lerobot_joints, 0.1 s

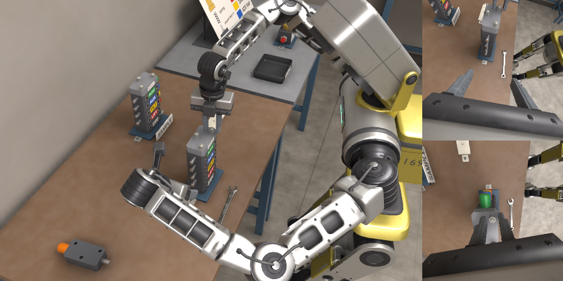R joints 124 8 -118 83 -53 75 153, 451 -6 1064, 0 0 -100, -100 3 0, 24. L joints 72 47 -46 72 -69 106 -72, 489 244 1081, -14 -65 -75, -98 22 0, 79. Torso joints 423. Base. Camera 289 853 1856, 14 -71 -69, -98 -19 0
{"right_j1.pos": 123.8, "right_j2.pos": 7.8, "right_j3.pos": -118.1, "right_j4.pos": 82.7, "right_j5.pos": -52.7, "right_j6.pos": 75.5, "right_j7.pos": 153.2, "right_grip.pos": 22, "left_j1.pos": 72.4, "left_j2.pos": 47.2, "left_j3.pos": -46.2, "left_j4.pos": 71.8, "left_j5.pos": -68.8, "left_j6.pos": 106.1, "left_j7.pos": -71.6, "left_grip.pos": 72, "t1.pos": 423.2, "forward.pos": 0.0, "left.pos": 0.0, "turn_left.pos": 0.0}

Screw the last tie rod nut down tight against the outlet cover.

{"right_j1.pos": 125.1, "right_j2.pos": 9.4, "right_j3.pos": -116.3, "right_j4.pos": 82.0, "right_j5.pos": -52.2, "right_j6.pos": 78.8, "right_j7.pos": 147.7, "right_grip.pos": 22, "left_j1.pos": 72.4, "left_j2.pos": 47.1, "left_j3.pos": -46.2, "left_j4.pos": 71.8, "left_j5.pos": -68.9, "left_j6.pos": 106.1, "left_j7.pos": -71.5, "left_grip.pos": 72, "t1.pos": 423.3, "forward.pos": 0.1, "left.pos": 0.0, "turn_left.pos": 0.0}
